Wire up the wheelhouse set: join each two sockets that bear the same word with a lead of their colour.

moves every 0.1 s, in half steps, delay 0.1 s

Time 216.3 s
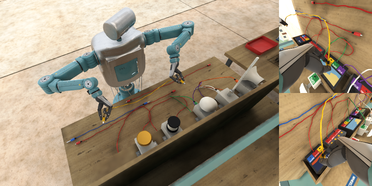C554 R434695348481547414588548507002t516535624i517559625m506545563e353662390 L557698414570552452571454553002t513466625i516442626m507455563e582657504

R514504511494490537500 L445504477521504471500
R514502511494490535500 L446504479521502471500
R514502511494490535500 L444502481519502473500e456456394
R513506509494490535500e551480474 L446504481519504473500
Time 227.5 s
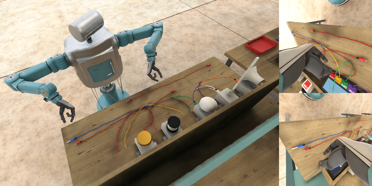C554 R365705351506551414571559539013t515527624i515567626m507543574e280668404 L515705430568550446573443539013t515473624i515434625m506456574e519668531

B470444500
B472449500
B475454500
B478460500
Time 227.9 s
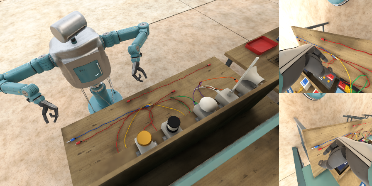C554 R339705351506551414571559539013t515527624i515567626m507543574e254668404 L489705430568550446573443539013t515473624i515434625m506456574e493668531

B482466500
B486474500
B491483500
B495492500
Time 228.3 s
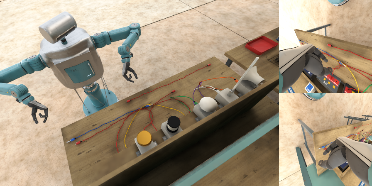C554 R325705351506551414571559539013t515527624i515567626m507543574e241668404 L475705430568550446573443539013t515473624i515434625m506456574e479668531

hold
hold
hold
hold
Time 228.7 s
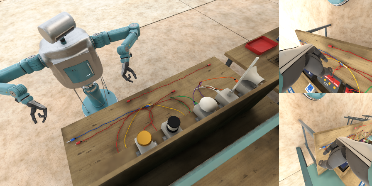C554 R325705351506551414571559539013t515527624i515567626m507543574e240668404 L475705430568550446573443538013t515473624i515434625m506456574e479668531

hold
hold
R506502498499504498500 L501502496498496501500i500499500
R512504497499510496500 L501504489496490501500
R519508492498520492500 L500508479492482502500
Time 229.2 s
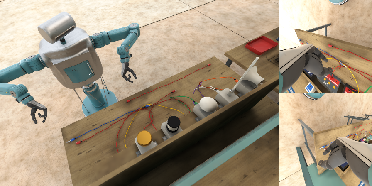C554 R326705351503550414573558537013t515527624i515567626m507543574e241667403 L475705430569550448572444542013t515473624i515434625m506456574e479668530

R526510490497528488500 L500510471488474503500
R532510488496530487500 L500510466487468504500
R534510488495532485500 L502510464487466504500
R532512488495534485500 L502512464487468504500
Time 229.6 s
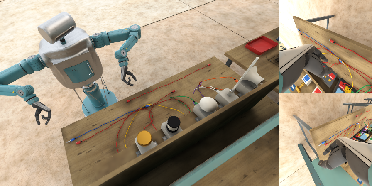C554 R331707349489548413584551518013t515527624i515567626m507543574e248667396 L475707423578548460562450561013t515473624i515433625m506456574e481668520

R534512488494534485500 L502512464485468505500
R534512488494532485500 L502510466485466505500
R534510488495532485500 L504510465487466506500
R534510488495534485500 L502510464487468504500
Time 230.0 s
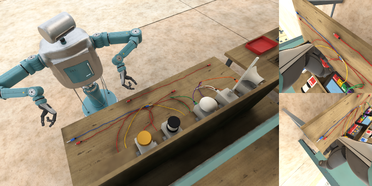C554 R338710346473547416591542495013t515527624i515567626m507543574e259668387 L476710416585547475546459579013t515473624i515433625m506456574e483669508

R534510488496534487500e566502462 L502512464485468505500
R535510485496532487500 L503512462485468505500
R535510485495532485500 L503510462487468504500e490506432
R535514485495532485500 L503512462487468504500e489504434
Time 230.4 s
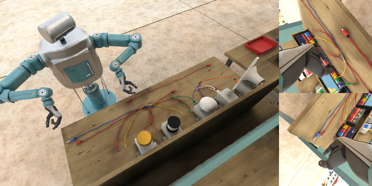C554 R345712343458548423590532471013t515527624i515567626m507543574e273670379 L477712409587548491527469591013t515473624i515433625m506456574e482671494

R535512485495534485500 L505510461487468504500
R535512485494534487500 L505512461487468504500
R537510485494532487500 L505510459485468505500
R537510485495532485500 L503510460485468505500
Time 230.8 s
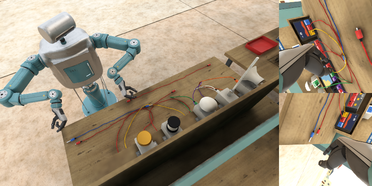C554 R352715341445550433583522448013t515527624i515567626m507543574e288673375 L478715401586551507504480598013t515473624i515433625m506456574e478674480

R537512485495532485500 L503512462487468504500
R535516483495532485500 L505516461487466504500
R535520483494532485500e565516500 L505520461487468504500
R535532485494532487500 L505532461487468504500
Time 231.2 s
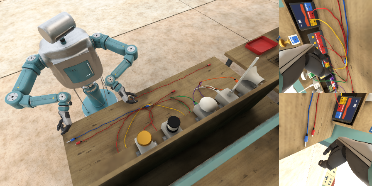C554 R359718338436555446570511429013t515527624i515567626m507543574e302677374 L479718393581555522481489597013t515473624i515433625m506456574e472678468

R535544485496532487500 L506544463485468505500
R533558484496530487500 L506558465487470504500
R529562485494528487500 L505562467488474503500
R520552490497520490500 L503550474490480503500
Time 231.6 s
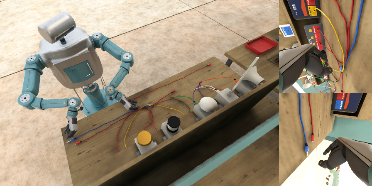C554 R366730335431560460552503415013t515527624i515567626m507543574e315685377 L480730386572560534459497591013t515473624i515433625m506456574e463685458

R513532494498512492500 L502532485492486500500
R508514498499506496500 L500516494
hold
R500500500 L502500499
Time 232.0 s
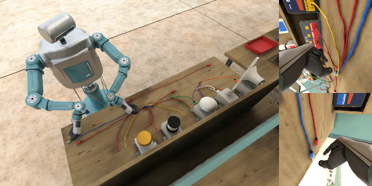C554 R368734334430562464546500411013t515527624i515567626m507543574e319688379 L480734384570561537453500588013t515473624i515433625m506456574e460688455

hold
hold
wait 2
R501500498
hold
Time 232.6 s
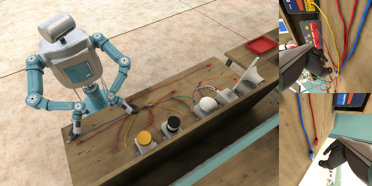C554 R368734334430562463547500412013t515527624i515567626m507543574e319688379 L480734384570561537454500589013t515473624i515433625m506456574e460688455

hold
hold
R500510500
R500522500
R501532502500502500500
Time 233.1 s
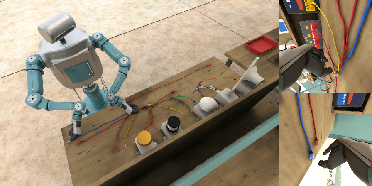C554 R368736334430562463547500412013t515527624i515567626m507543574e319689379 L480734384570561536454500589013t515473624i515433625m506456574e460688455

R502536499
R502536499e510512505
R500530500 Le501492498
R500522500
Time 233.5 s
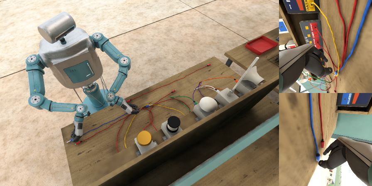C554 R368743334430561464546500411013t515527624i515567626m507543574e321692380 L480734384570561537454500589013t515473624i515433625m506456574e460687455

R500516500
hold
hold
R500502500t500503500i500496500
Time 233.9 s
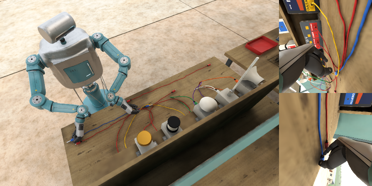C554 R368745334430562464546500411013t515527624i515567626m507543574e321693381 L480734384570561536454500589013t515473624i515433625m506456574e460687455

Rt500505500i500494500
Rt500505500i500494500
Rt500505500i501494500
Rt500505500i501494500
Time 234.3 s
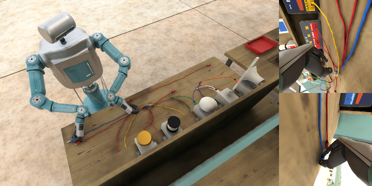C554 R368746334430562464546500411006t515531625i515561626m507544574e321693381 L480734384570561536454500589013t515473624i515433625m506456574e460687455

Rt500503500i501493500
Rt501504499i501494498
Rt501510497i502489496m500500497
Rt501512496i502488495
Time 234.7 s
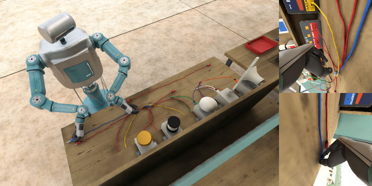C554 R368745334430562464546500411004t515532625i516559626m507544574e321693381 L480734384570561536454500589013t515473624i515433625m506456574e460687455

Rt501507497i501493497m500500497
Rm500500497
Rt501507498m500500497
Rm500500497
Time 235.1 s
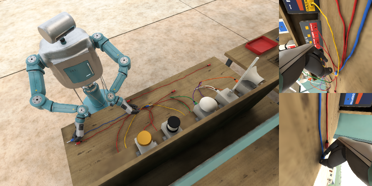C554 R368746334430562464546500411003t515533624i516558625m507544570e321693381 L480734384570561536454500589013t515473624i515433625m506456574e460687455

R498498501
R493494498m500500497 L495500497
R488490493 L490500495
R475482487 L483500491
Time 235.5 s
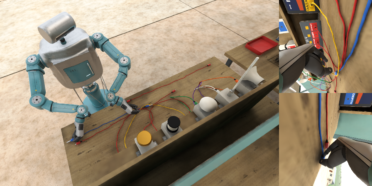C554 R367745334430562464546500411003t515533624i516558625m507544567e320693380 L480734384570561536454500589013t515473624i515433625m506456574e459687454

R463474480m500501497 L476500488
R455470476 L468500484
R453470474 L468500484
R451476475 L468500482
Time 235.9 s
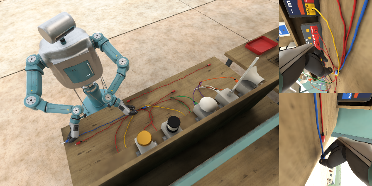C554 R359739330430562464546500411004t515533624i516558625m507545564e311689377 L474734381570561536454500589013t515473624i515433625m506456574e455688450

R451482475e453482491 L468500482
R448488474e454482493 L465500481
R448492472e455486497 L463500482
R446494472 L463500482
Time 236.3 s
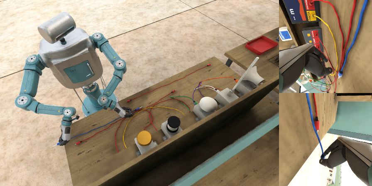C554 R349736324430562464546500411004t515533624i516558625m507545564e301686376 L467734377570561537454500589013t515473624i515433625m506456574e449688446

R446494472 L463500482
R446494472 L463500482
R446494472 L465498481
R446494472 L465498481
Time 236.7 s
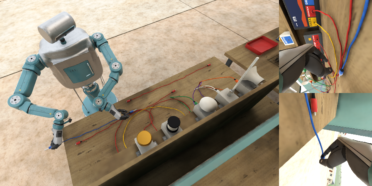C554 R337735318430562464546500411004t515533624i516558625m507545564e291684376 L459734373570561537453500589013t515473624i515433625m506456574e442689442

R446494472 L463500480
R448494474e464488505 L463500482
R453496474e468486505 L468500482
R465496481 L477500486
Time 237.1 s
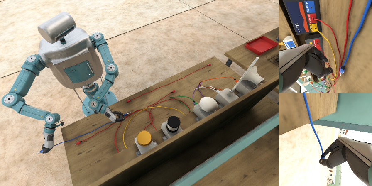C554 R326733312430562464546500411004t515533624i516558625m507545564e283682377 L452734369570561537453500589013t515473624i515433625m506456574e435689438

R476496488 L485500492
R488498495 L493500498
L498500499
hold
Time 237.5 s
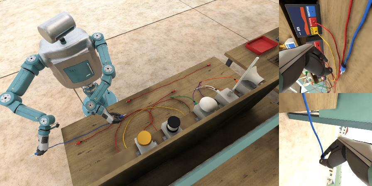C554 R322733310430562464546500411004t515533624i516558625m507545564e280682378 L449734368570561537454500589013t515473624i515433625m506456574e432689437

L500500500
L501502502
L498508509
L494516516501502502500
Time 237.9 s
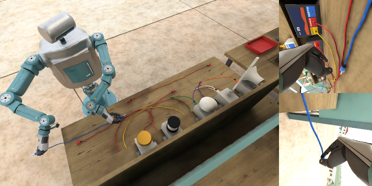C554 R322733310430562464546500411004t515533624i516558625m507545564e280682378 L449735368570561537454500589013t515473624i515433625m506456574e432689438

L490526524
L489536526500502500500
L492538521500502500500e511516509
L495534512500502500500
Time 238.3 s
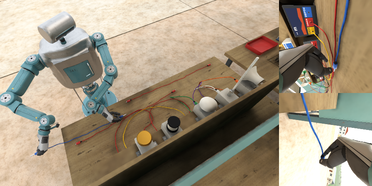C554 R322733310430562464546500411004t515533624i516558625m507545564e280682378 L447742373570562535455500589013t515473624i515433625m506456574e436693440

L499524504
L499518502
hold
hold
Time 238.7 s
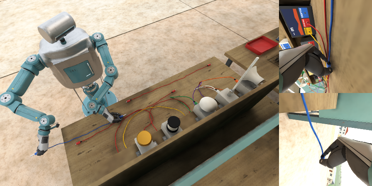C554 R322733310430562464546500411004t515533624i516558625m507545564e280682378 L447745374571562535456500590013t515473624i515433625m506456574e435695440

Lt500498500i500502500
Lt500496500i500504500
Lt500496500i500504500
Lt500496500i500505500
Lt500496500i501505500
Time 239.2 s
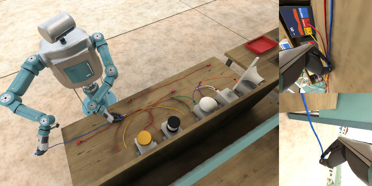C554 R322733310430562464546500411004t515533624i516558625m507545564e280682378 L447745374570562535456500590009t515470624i515435626m506457574e435695440

Lt500496500i501506500
Lt500496500i501506500
Lt500496500i501507499
Lt500496499i501507498
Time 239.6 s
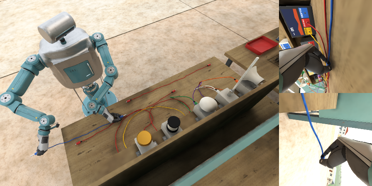C554 R322733310430562464546500411004t515533624i516558625m507545564e280682378 L447745373571562535456500590004t515466625i515439626m506457574e435695440

Lt501490497i502513496m500500497
Lt501484494i503519493
Lt501483494m500500497
Lm500500497
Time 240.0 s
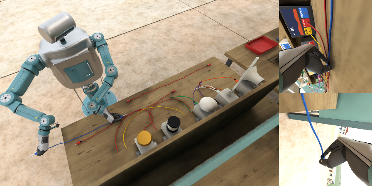C554 R322733310430562464546500411004t515533624i516558625m507545564e280682378 L447745374571562535456500590002t515465624i516440626m506456572e435695440

Lm500500497
Lm500500497
Lm500500497
hold
L500500500m500500497
R500490500 L501490502
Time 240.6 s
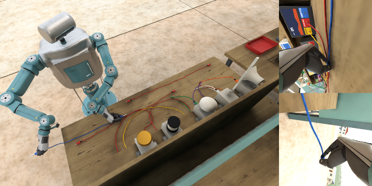C554 R322733310430562464546500411004t515533624i516558625m507545564e280682378 L447745374570562535456500590002t515465624i515440626m506456567e435695440

R501476504 L499476504500502500500m500500497
R505456511500496500500 L500454508500506500500
R508440519500492500500 L498436515500510500500
R512436532500488500500 L498428530500516500500m500499498
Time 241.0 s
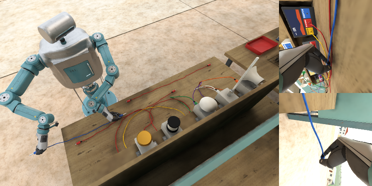C554 R323726311431562462548500412004t515533624i516558625m507545564e278679378 L447738375571562533458500591002t515465624i516441626m507456564e441691442

R516438547500484500500 L498426542500522500500e570460531
R522442558500478500500t500508498 L497428553500528500500e574458538
R523444562500476500500t501510497i502491497 L496428557502532499500e572458545
R524448566500474500500t501512497i502490497 L497430559502534499500
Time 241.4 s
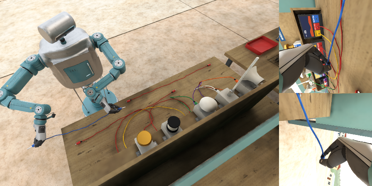C554 R327713321437562453560500420004t515533624i516558625m507545564e271674380 L446723384576562519476500597002t515465624i516441626m507455562e457683450

R526446565500474500500t501513496i502488496m500500499 L497428561502532499500
R526448565500474500500t501514495i501487495e479474508 L495430562500532500500
R524448566500476500500t501515495i502484494 L497430561500534500500
R523448564501476502500 L497432559502532499500
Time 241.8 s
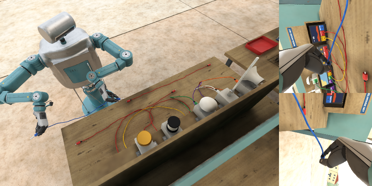C554 R332702335447562441574499433003t515534624i516559625m507545563e267669382 L445708396579562499501501600002t515465624i516441626m507455562e469675463

R522452558501478502500 L498436555502530499500e539460561
R517464543500482500500 L497452540500522500500e529468550
R512476528500488500500t501512496i502487496 L499468525501514502500
R506490513t501508498i501492498 L501486510
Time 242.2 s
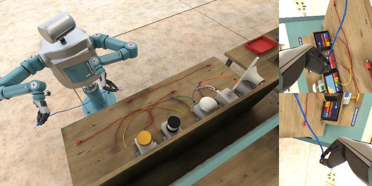C554 R336693346457561434583499445003t515534624i516558625m507545563e265666383 L444696406577562484520501598002t515465624i516441626m507455562e476669473

Rt501506498i501493498 L501494502500502500500
L500500500
Rm500500501
hold
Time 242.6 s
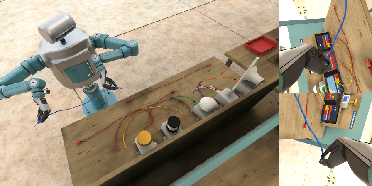C554 R337692347457561434584500446004t515533624i516559626m507545563e265665383 L444695406577562483522500598002t515465624i516441626m507455562e476669474

hold
hold
L502502499
hold
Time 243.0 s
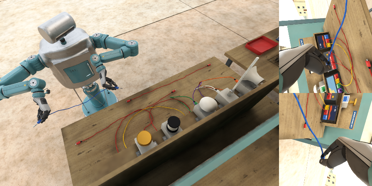C554 R337692347457561434584500446004t515533624i516559626m507545564e265665383 L445695406577562483522500598002t515465624i516441626m507455562e476669474

hold
hold
hold
hold
B502503500
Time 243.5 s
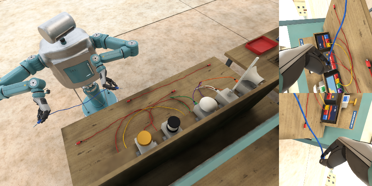C554 R337692347457561434584500446004t515533624i516559626m507545564e265665383 L445695406577562483522500598002t515465624i516441626m507455562e476669474

B508510500
B517519500
B526529500
B533537499
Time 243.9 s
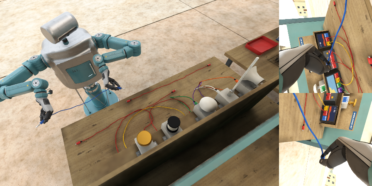C554 R346692345457561433584500446004t515533624i516559626m507545564e275665381 L454695404577562483522500598002t515465624i516441626m507455562e486669472

B537543499
L502500499 B540545499
B541546499
L499500498 B539544499
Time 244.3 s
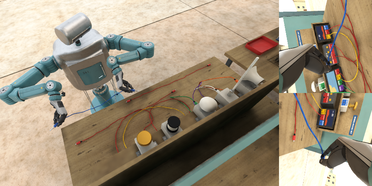C554 R372692338457561434584500445004t515533624i516559626m507545564e300665375 L480695398577562482522500598002t515465624i516441626m507455562e511669465

B534540500
B529533500
B522524500
B513515500
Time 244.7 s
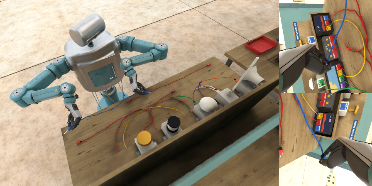C554 R391692334457561434584500445004t515533624i516559626m507545564e320665370 L499695393576562482522500598002t515465624i516441626m507455562e530669460

hold
hold
hold
hold
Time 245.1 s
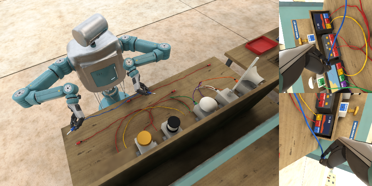C554 R392692334457561434584500445004t515533624i516559626m507545564e321665370 L500695393577562482522500598002t515465624i516441626m507455562e532669460

hold
hold
hold
hold
